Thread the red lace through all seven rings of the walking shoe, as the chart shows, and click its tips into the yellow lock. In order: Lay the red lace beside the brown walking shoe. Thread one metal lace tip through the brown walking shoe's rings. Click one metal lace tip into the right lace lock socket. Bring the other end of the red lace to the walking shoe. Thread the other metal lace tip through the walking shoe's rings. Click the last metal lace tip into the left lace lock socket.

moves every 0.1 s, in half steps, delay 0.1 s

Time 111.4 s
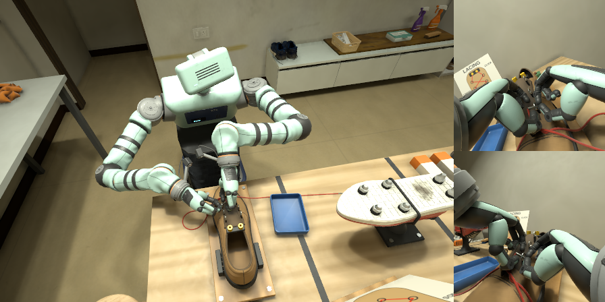C548 R485654331586550496523455414000t515532590i516544592m506537557e379671379 L488653332481592465463526589011t514477591i514444592m505464562e551642403

R501496502i501497498e572590516
R492496498e548556512 L503490505
R484492492e511518505 L504482509
R473480491i500498499 L501476511
R463468491 L502472509
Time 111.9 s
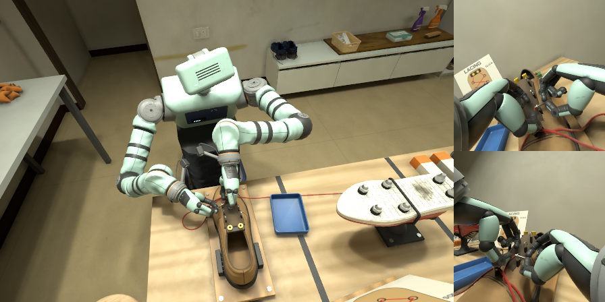C548 R483653330586550496523455414000t515532590i516544591m506537556e390688381 L489651333481592465463526589011t514477591i514444592m505464562e551641403

R447460488499504506500 L502468507
R429458488497506512500m500500501 L504468507
R419458487496508515500 L511476507497504503500
R415458484497510518500 L517486504494508507500
R415460484497510518500 L522492502492508508500
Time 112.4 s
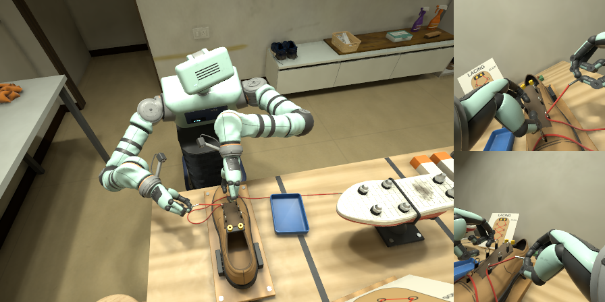C548 R464643326581558491522455413000t515532590i516544592m506536557e378678381 L490644335479591464464527589011t514477591i514444592m505464562e552638404

R413458484497510520500 L522492502492508508500
R413458484497510520500 L522492504492510508500
R413460486496510517500 L522492504492510508500
R413460486495510519500e474462512 L522494502492510508500
R413460484497510520500 L522494502491510510500
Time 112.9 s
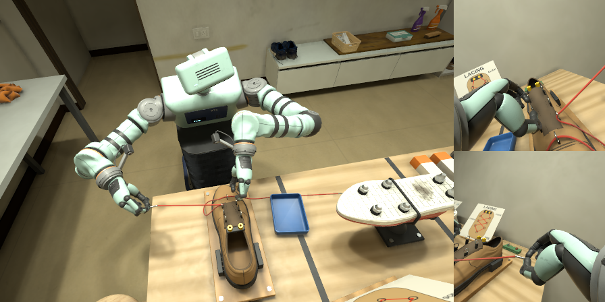C548 R439633320568571481522456413000t515532590i516544592m506536557e364664385 L496643334468586459470531590011t514477591i514444592m505464562e561643408

R415460484497510520500 L524494502491508510500
R415460484497512520500 L524494502492508508500
R415458484496512517500 L522492502492510508500
R413458486496510517500 L522492504492510508500
R415462486497510520500t501503499i501497498m500500499 L522492502492508508500
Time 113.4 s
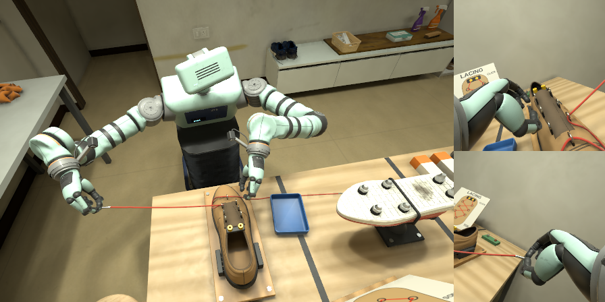C548 R414623315553581473521457412000t515532590i516544592m506536557e358652389 L502642334458579456475536590011t514477591i514444592m505464562e569648413

R419462485497510518500 L522494502491510510500
R431468486497508512500 L522494502491510510500
R449474491 L522494502490508508500
R472484495 L516494502493506504500
R494494500
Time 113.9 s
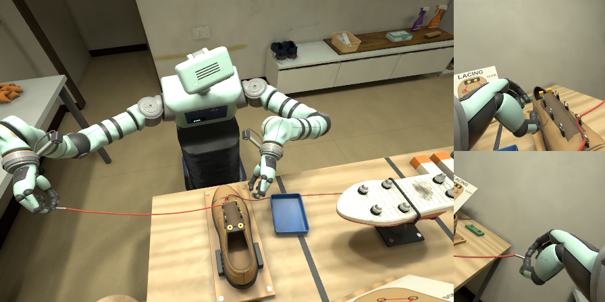C548 R395615311543585469520458412000t515532590i516544592m506536556e357644391 L507640334448572454480542588011t514477591i514444592m505464562e575654418

R531508508499500498500t500502499i500498499
R570520516500500494500e506532491
R588526520500500492500
R592528520500498492500m500500501
R592528521500498492500
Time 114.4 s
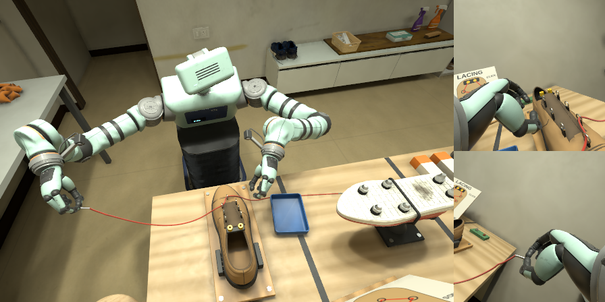C548 R409621314546583469518457412000t515532590i516544592m506536556e357648390 L508640334447572454480542588011t514477591i514444592m505464562e575654419

R590528521501500490500
R590528519501498490500t501503498i501497498
R592528520500498492500m500501499
R590526521500498492500i500497498
R590526521501498490500t500503499e544534472
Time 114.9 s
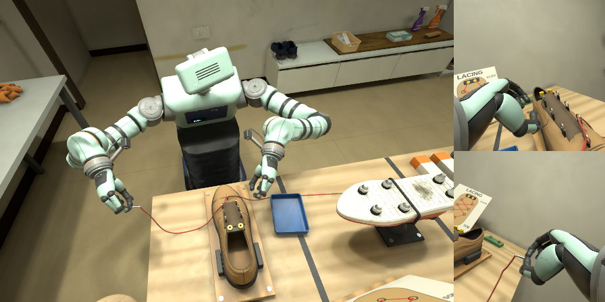C548 R435629318553579469515455412000t515532590i517544592m506537557e362654386 L508640334448572454480542588011t514477591i514444592m505464562e575654419

R590528521501500490500
R590530519498500491500
R590528519498498491500
R590526521500498492500
R590524521500500492500
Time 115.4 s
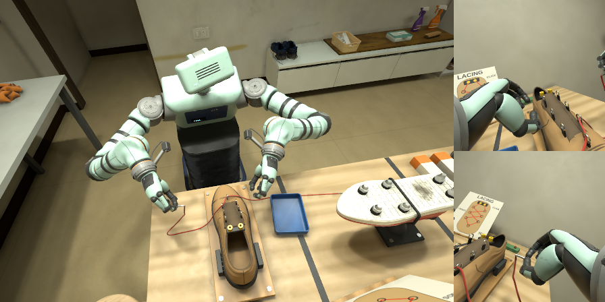C548 R458637323559575469512454412000t515532590i516544592m506537556e375661379 L508640334448571454480542588011t514477591i514444592m505464562e575654419

R590518521501500490500
R592508521499498489500
R593498524498498491500
R593492524500500494500
R592492521
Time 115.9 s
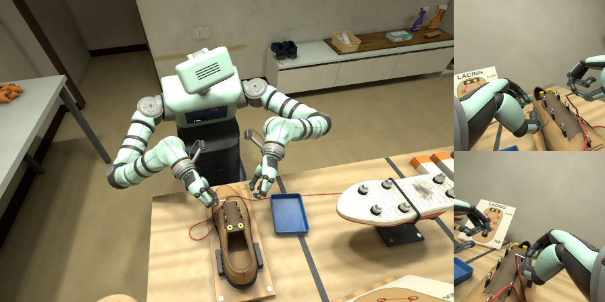C548 R487641328565569470509453412000t515532590i516544592m506537556e394666373 L508640334448571454480542588011t514477591i514444592m505464562e575654419

R572492518499500498500
R544494513
R519496507
hold
hold
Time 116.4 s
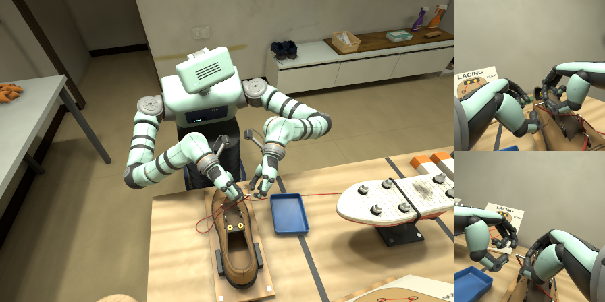C548 R501641331566568469508453412000t515532590i516544592m506537556e409665372 L508640334447571454480542588011t514477591i514444592m505464562e575654419

Rm500499501
hold
hold
R497496503
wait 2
R498498501 L490498499500504500500t500498500i500502500
L483500496500510498500t501495500i501505500
L481500493500512498500
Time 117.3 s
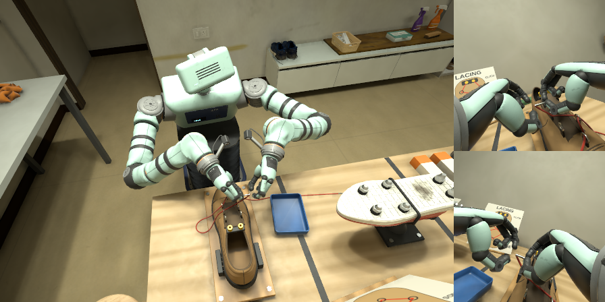C548 R501641331566568469508453412000t515532590i516544592m506536557e409665372 L507640333446572455482542589009t514476591i514445592m505464562e575654418

L483500494500510498500i500505500
L488498497500506498500i500505500
Li501505500
Lt500499500i501505500
Lt500497500i501505500
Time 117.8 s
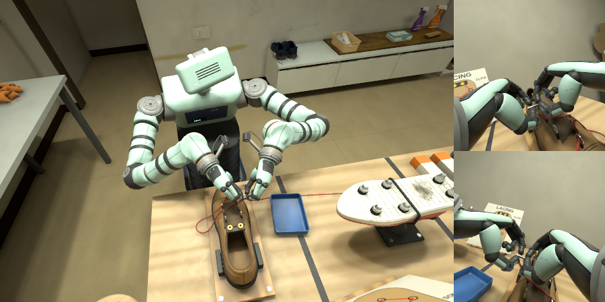C548 R500641331566568469508453412000t515532590i516544592m506536557e409665372 L504641332445573459489542590001t515472591i516452592m505464562e573654416

L500498502t499496499i500505499
Lt499496499
Lt500498500i500500499
Lt501499499i501502499
Lt501498498i501504498m500500498
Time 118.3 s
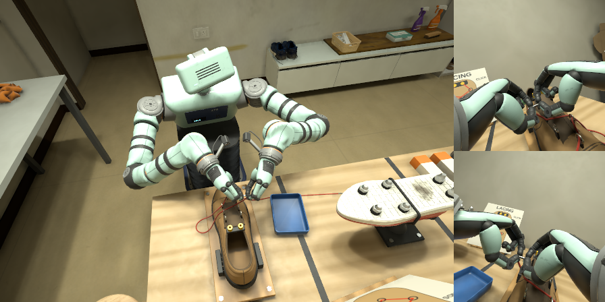C548 R501641331566568469508453412000t515532590i516544592m506536557e409665372 L504641332445573459489542590000t514469591i516455592m505464562e573654417

Lm500500497
hold
Lt500497499m500500497
Lm500500497
Ri500498499e490486498
Re471458493 Lm500500498
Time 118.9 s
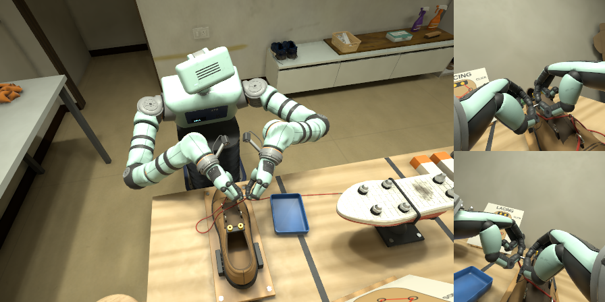C548 R501641331566568469508453412000t515532590i516544592m506536557e409665372 L504641332445573459488542590000t515468590i516456592m505464557e573654417

R499494504e460436494
Re464428497
Re468428502
R498496501e474432506
Rt501503498e484450506
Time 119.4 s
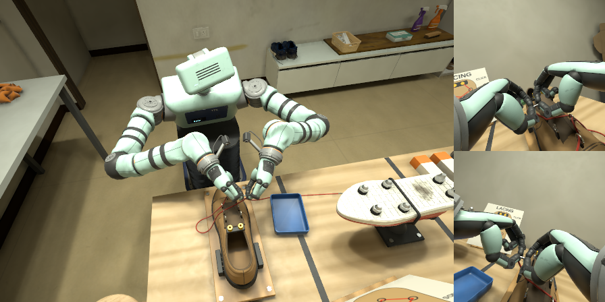C548 R501641332567568469507453412000t515532590i516544592m506536557e400649371 L504641332445573459489542590000t515468590i516456592m505464556e573655416

Ri500497499
Rm500501499
Ri500498499
hold
Rt500503499m500500501
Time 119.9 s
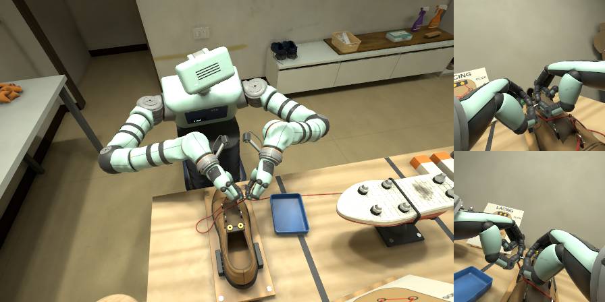C548 R501641331566568469508453412000t515531590i516544592m506537556e398642372 L504641332445573459489542590000t515468590i516456592m505464556e573654416

Rt500501500i500499500
Rt500499500i500501500m500499500
R498498501t500498500
Rt500498500i500502500
R490490506500498500500t500497500i499503500
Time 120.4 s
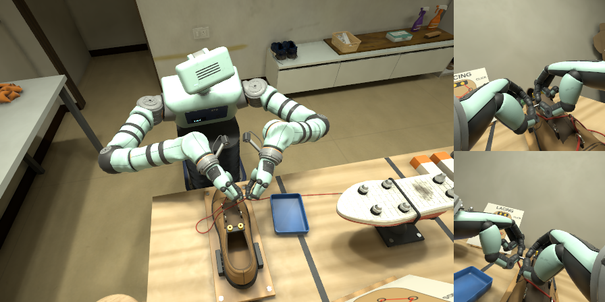C548 R500641331566568469508453412000t515530591i516544592m506537556e398642372 L504641332445573459489542590000t515468590i516457592m505464556e573654417

R480484505500496500500t500495500i499507500m500500501 L500498502500498500500
R473498493500490502500i499508500m500500502 L501512496499484506500
R466518479500484502500t500498500i499506500m499500504 L502528490497468512500
R472530478501484502500m499500504 L502530490498470510500
R483530487501490502500m500500504 L497524495499482506500
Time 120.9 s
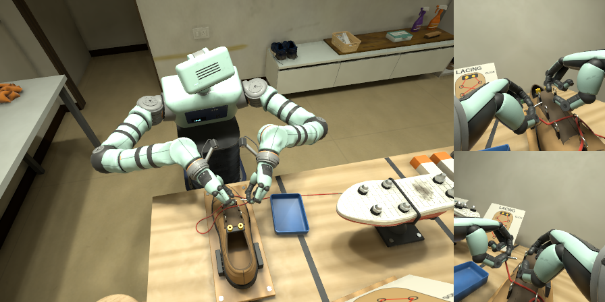C548 R494642329568569475516453413006t515526591i515553592m505536559e391643373 L505646330448569450473542587000t515468590i516457592m505464556e572658416

R492516498500494502500m500500502 L498512501497492503500t500498499m500499500
hold
Li500502499m500500501
Rm500500501
R500498500499500498500 L498498500501498496500
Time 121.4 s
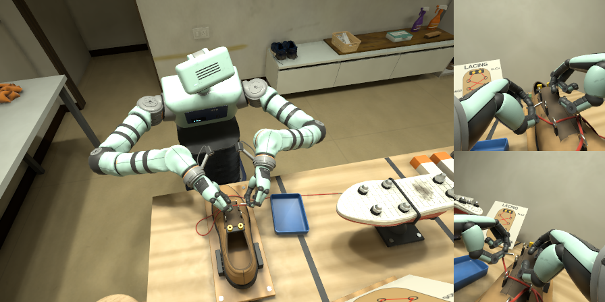C548 R493646328568570478520453414006t515526591i515553592m505536562e387645374 L504648329449567446467542584000t515468590i516457592m505463556e571661416

R504504499496500483500 L496496499505494479500
R508508500492500465500e499564498 L494494499510492461500
R510508501492500467500e504564499 L488494497509492465500
R512508501493500478500 L484494498505494479500
R512504501497500489500 L482496499502498490500
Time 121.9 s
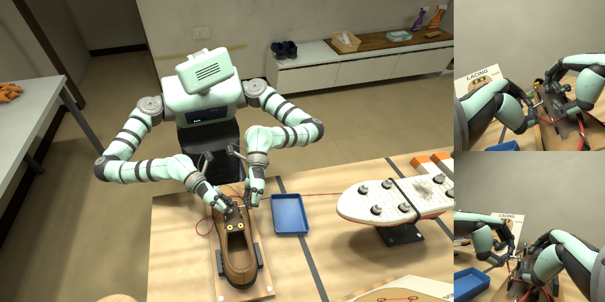C548 R495648327581554475510446416006t515526591i515553592m505536562e387655373 L503648328469580448472544585000t515468590i516457592m505464557e567655411

R512506501m500501500 L482498497
R508500500 L488498499
hold
hold
hold
hold
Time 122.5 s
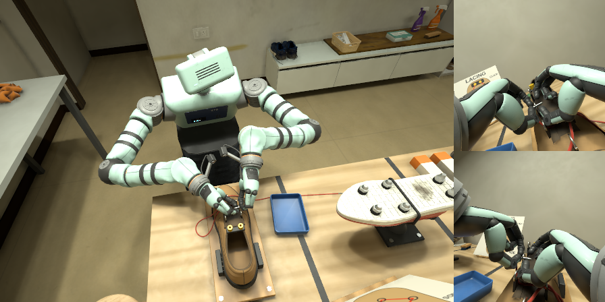C548 R497649327582551475508445417006t515526591i515553592m505537562e389659373 L500649328471581449473545585000t515468590i516457592m505464557e563654409

Rt500502500i500497500 L500496502
R500498502t500504500i501494500
Rt500504500
Rt500499500i501494500
Ri501494499
Rt500500499i500498499
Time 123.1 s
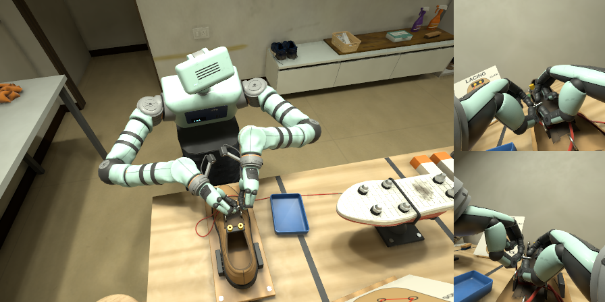C548 R497649327582551475508445417003t515527591i516548593m505537562e389659373 L500648328471581449473545585000t515468590i516457592m505464557e563654409

Rt500503498i500497497m500500498
Rm500500497
R500500502t500503499i500497499
R500498502m500500497
Rt500502500i500499500
Ri500499500m500500498
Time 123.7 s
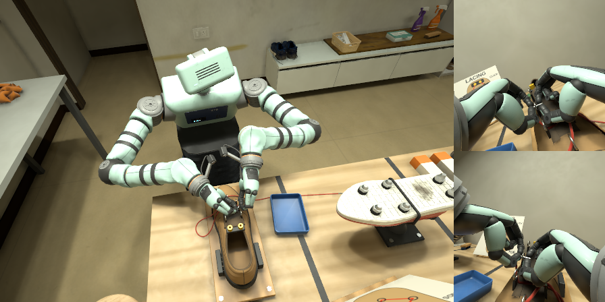C548 R497649327582551475508445417000t515529589i516545591m505537559e389659373 L500649328471581449473544585000t515469590i516457592m505464557e563654409

hold
Ri500498500
hold
Rt500502500
hold
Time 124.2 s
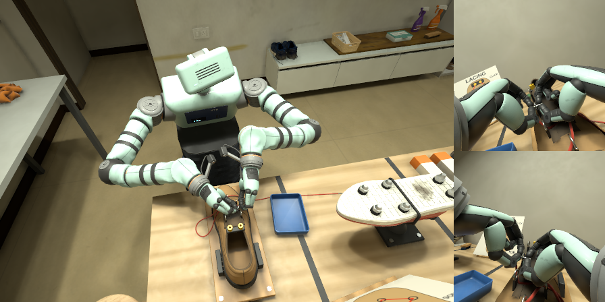C548 R497649327582551475508445417000t514530590i516544591m506537557e389659373 L500649328471581449473544585000t515469590i516457592m505464557e563654409

hold
Ri500498499
hold
R501498502
Rt501502499
hold
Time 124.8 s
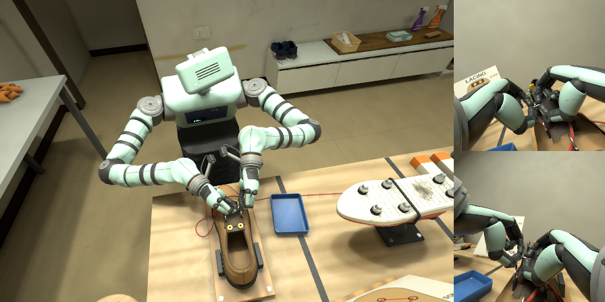C548 R497649327582551475508445417000t514531590i516544591m506537557e389659373 L500649328471581449473545585000t515469590i516457592m505464557e563654409

hold
Li500501499
Lt500499500i500501500
Lt500501500i500499500
Lt500502500i500498500
Lt500503500i500497500
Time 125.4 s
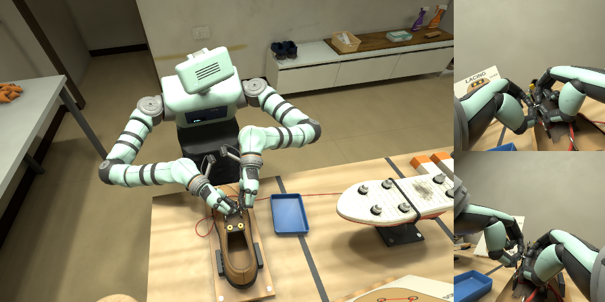C548 R497649327582551475508445417000t515531590i516544591m506537557e389659373 L500648328471581449473545585000t514469590i516457592m505464557e563654409

Lt500504500i499497500
Lt500508501i499490500m500500502
Lt500507500i499490500
Lt500504500m500499503
Lm500500504
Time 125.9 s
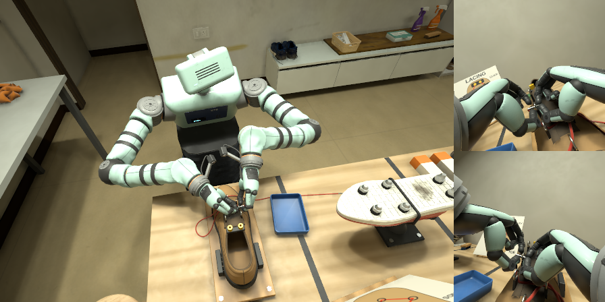C548 R497649327582551475508445417000t515531590i516544591m506537557e389659373 L500649328471581449473544585008t514476591i515447592m505464558e563654409

hold
hold
R495494503 L501494504
R485492500 L504488509
R475484494 L505480512
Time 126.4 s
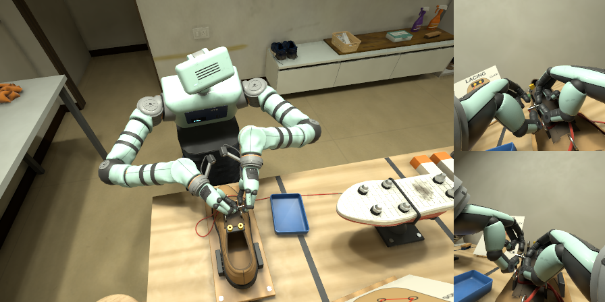C548 R497649327582551475508445417000t515531590i516544591m506537557e389659373 L500648328471581449473544585011t514477591i515444592m505464562e563653409

R466468487 L505474512
R451458475499502504500 L501472511
R439458464501502511500 L500470508
R430456457502506517500e463430515 L501472504e500482500
R427456456501508521500e468428519 L500478500500502500500
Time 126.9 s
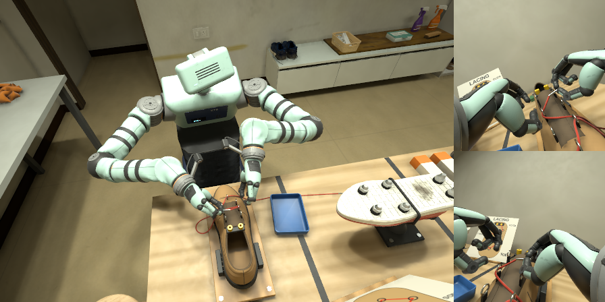C548 R486642321580554474510446417000t515531590i516543591m505537557e381651375 L502642330471581449473544585011t514477591i515444592m505464562e564650410

R425456454502506523500 L499486498500506500500
R424456451504506524500 L497490495500506498500
R422458451502508523500t500502499i501497498 L498490493502506500500
R424460451502508523500 L498490493502506500500
R426458452502508523500m500500499 L497490495500506500500
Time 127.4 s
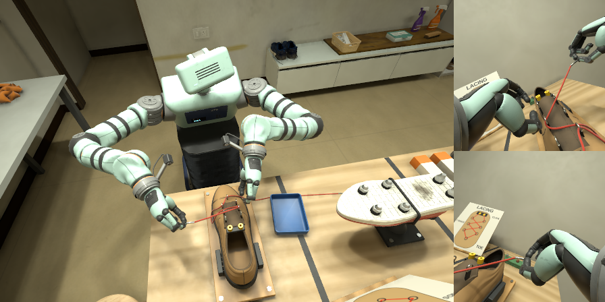C548 R464631307565570471515450415000t515531590i516543591m505537557e374634381 L501639329469582451477544587011t514477591i515444592m505464562e564647409

R425458454502508523500 L497488495500504500500
R427460454502508523500t500503499 L497488497500504500500
R428460452502508523500 L497488495500506500500
R434464458501506519500 L497490495502506500500
R448470468 L497490495502506500500
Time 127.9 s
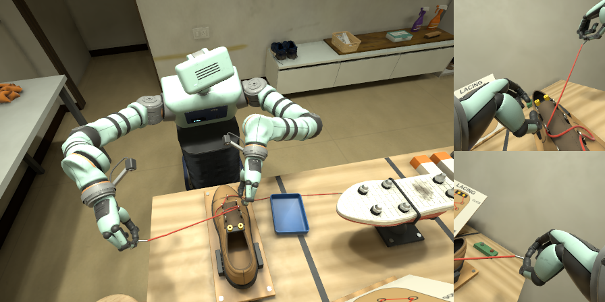C548 R442621293546583469519457412000t515531590i517543591m506537556e378627381 L500637326467582453482543588011t514477591i515444592m505464562e562646409

R466478479 L497488495500506500500
R485490492498502501500 L497488495500506500500
R512504509499500496500t500502499i500498499 L497490495500506500500
R545522532503498480500 L497490495500504500500
R569536547506496469500m500500501e468528504 L499490496500504500500
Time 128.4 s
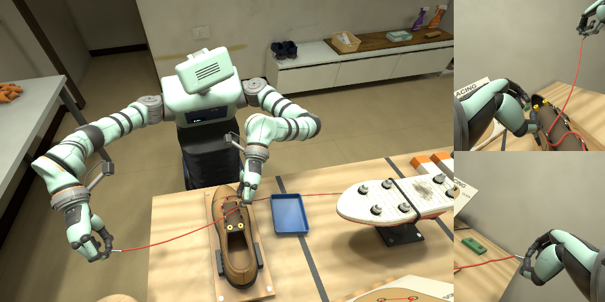C548 R435618288544584469520457412000t515531590i517543591m506537556e381626380 L499635324464583456487542590011t514477591i515444592m505464562e561645408

R576540550507494465500
R577540553507494465500
R579542553507494465500
R580542551507494465500
R578542551507494465500t500503499i500497499
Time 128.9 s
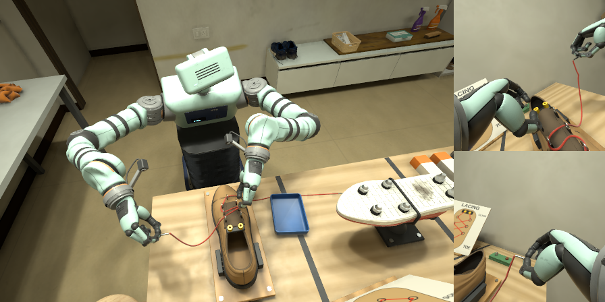C548 R456629301569568476510458410000t515531590i516543591m506537557e373633382 L499634324464583457489542590011t514477591i515444592m505464562e560645407

R579538553507492465500i500498499
R581530556507492465500t500502499
R583516556506494470500
R586502553504496478500
R577492545502498486500t500503499e555536477
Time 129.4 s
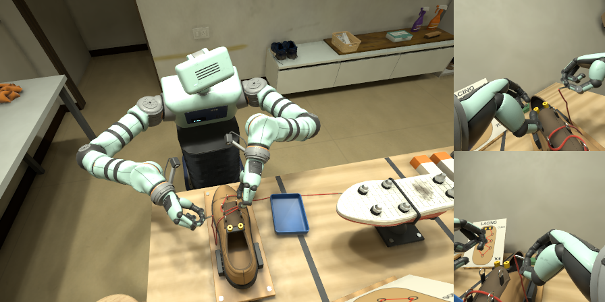C548 R479637315588544484502461408000t515531590i516543591m506537557e377647377 L499634323464583457489542590011t514477591i515444592m505464562e560645407

R555490528e545514485
R533490517
hold
R501498502500500498500
hold
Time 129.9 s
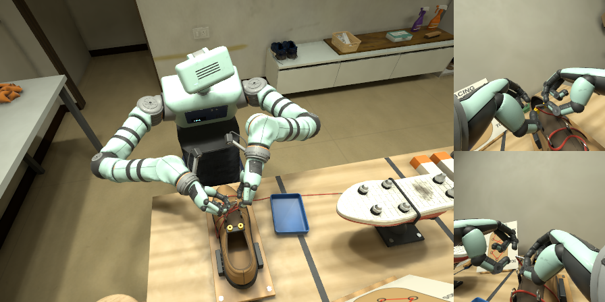C548 R493636322591538485500462408000t514531590i516543591m506537557e386651374 L499634324464583457489542590011t514477591i515444592m505464562e560645407

hold
hold
L494500500502500492500t500498500i500503500
L486504498506502483500t500495500i500505500
L484506498507502481500i500505500
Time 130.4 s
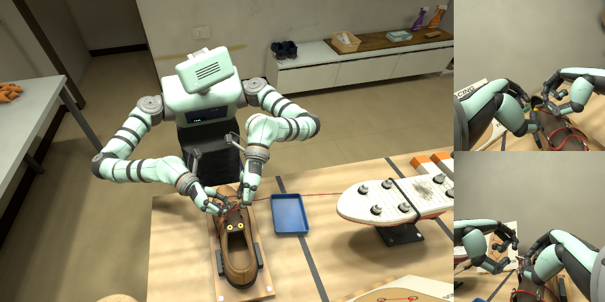C548 R493636322591538485500462407000t514531590i516543592m506537557e386652374 L498634323465584458490541590010t514477590i515444592m505464562e559644407

L484506498504502483500i500506500
Li501506500
L498496501501500496500t500499500i501506500
Lt500499500i501506499
Lt500497500i500505499
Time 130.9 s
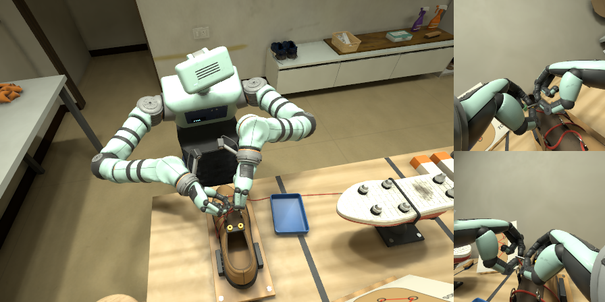C548 R493636322591538485500462407000t514531590i516543592m506537557e386652374 L496636322476589462496539592001t514472591i516453592m505464562e555641405

Lt500496500i500503499
Lt500496500i500500499
Lt500498499i500503499
Lt501497498i501504498m500500498
Li501505498m500500497
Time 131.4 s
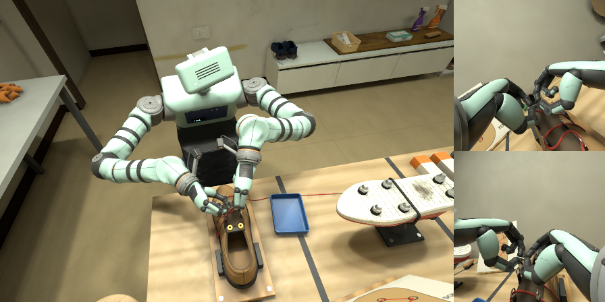C548 R493636322591538485500462407000t514531591i516544592m506537557e386652374 L496636322476589462496539592000t514469591i516455592m505464562e555641405

hold
Lm500500497
hold
Rt501502499 Lm500500497
Rt500501500i500499500
Rt500499500i500501500
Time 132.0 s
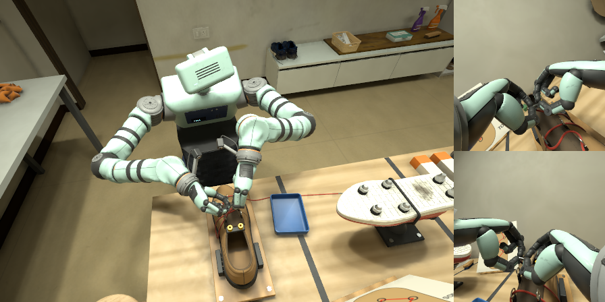C548 R493636322591538485500462407000t514531591i516543592m506537557e386652374 L496636322476589462496539592000t515469590i516457592m505463557e555641405

Rt500498500i500502500
Ri500503500
Rt500497500i499503500
Rt500495500i499507500m500500501 Lt500498499
Rt500495500i499507500m500500502
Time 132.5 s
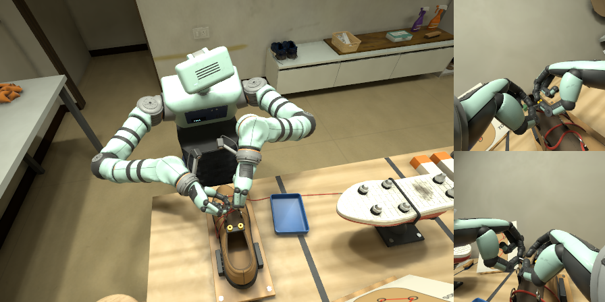C548 R493636322591538485500462407001t514528591i515547592m506537557e386652374 L496636322476589462496539592000t515469590i516457592m505463556e555641405

Lm500500501
Rt501500500m500500502
Rm500500504
hold
R497496503500500502500t500501500
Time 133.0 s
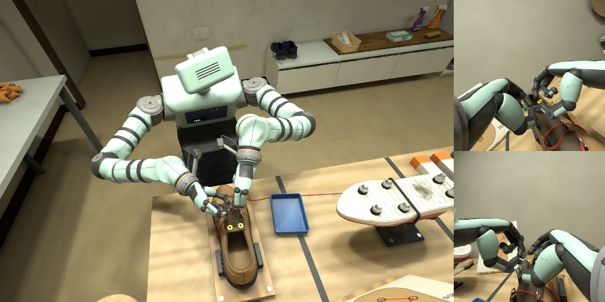C548 R493636322591538485500462407007t515525591i515553592m506536560e386652374 L496636322476589462496539592000t514470591i516458591m505464557e555641405

R487492503
R475492502499500506500 L501500502497498503500
R470506490495498521500 L501514494491488518500
R470522480492496533500 L503526486486478531500
R478528482494496530500 L503530488487482528500
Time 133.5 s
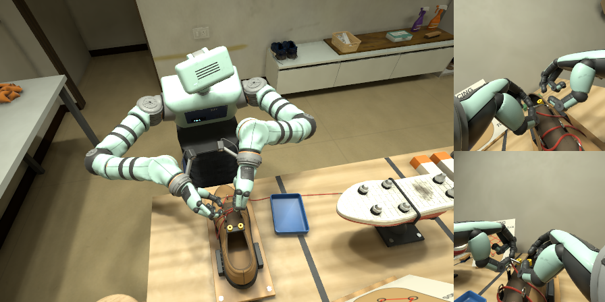C548 R488637321588545484504461408006t515526591i515553592m506536562e382648375 L496638321472586458490541591000t514470591i516458591m505464557e556644405

R486526490497498520500 L499526496492490516500
R492512498 L498512500
hold
R499498504
hold
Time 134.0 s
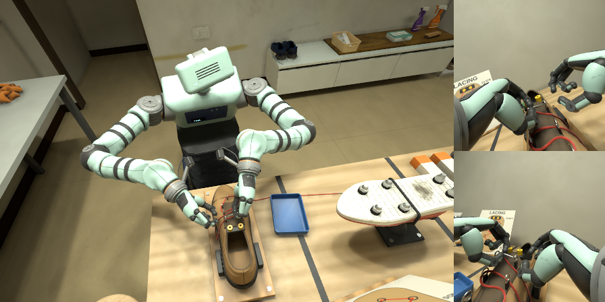C548 R484643318581557484512459410006t515526591i515553592m506536562e380644376 L496643319465579450475544586000t514470591i516458591m505464557e557651405

hold
hold
R508500502501500488500 L498498501501498496500
R516506502504500476500 L494498499502496492500
R516508502504500478500 L488498497
R514504502503500486500 L484500498
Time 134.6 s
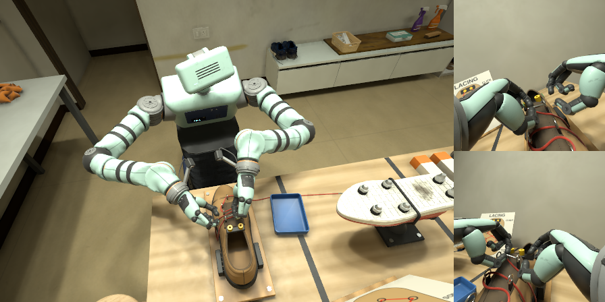C548 R486644318585550485508460409006t515526591i515553592m506536562e381649376 L495643319468580450475544586000t514470591i516458591m505464557e556650405

R514502502 L484500498
R512500503 L487498501
R508498502 L491498502
R503498503
hold
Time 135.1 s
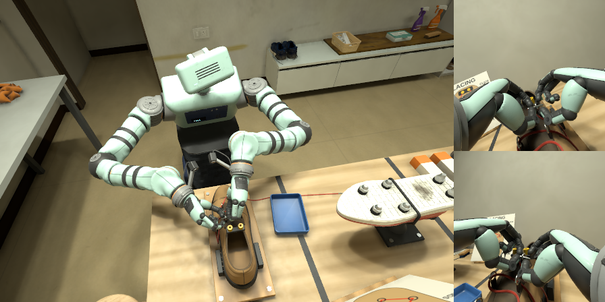C548 R489645317588545486506461408006t515526591i515553592m506536562e383653375 L492644318468581450475544586000t514470591i516458591m505464557e553650403

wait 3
Rt500502500i500497500
Rt500504500i501495500
Ri501495500
Rt500503500i501495500
Rt500499499i500499499
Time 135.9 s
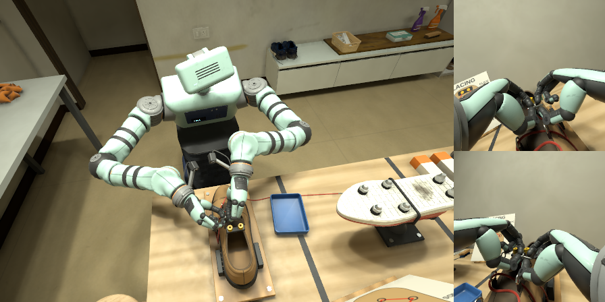C548 R489645317588545486506461408002t515528591i515549593m506536562e383653375 L491644318468581450475544586000t514470591i516458591m505464557e553650403

Rt500501498i500497498m500500499
Rt500502498m500500497
Rt501503498i501496498
Rm500500497
Rm500500497
hold
Rm500500498
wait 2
R499496504
R497496503
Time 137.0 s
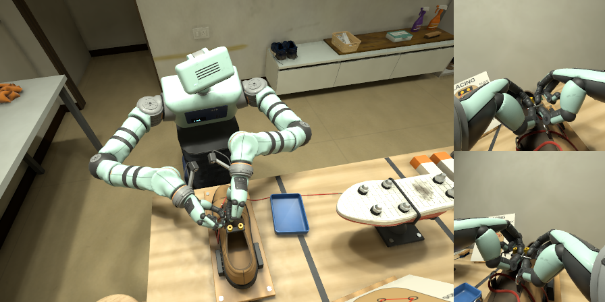C548 R489645317588545486506461408003t515527590i516549592m506537557e383653375 L491644317468581450475544586000t514470591i516458591m505464557e553650403

R495498503
hold
Rt500502500i500499500m500500499 L500498502
Ri500499500
hold
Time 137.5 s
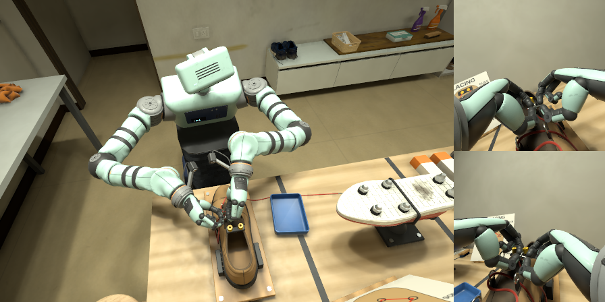C548 R488645317588545486506461408000t515530589i516545590m506537556e383653375 L491644317468581450475544586000t514470591i516458591m505464557e553650403

hold
Ri500499500m500500501
hold
hold
Rt500501500i500499500
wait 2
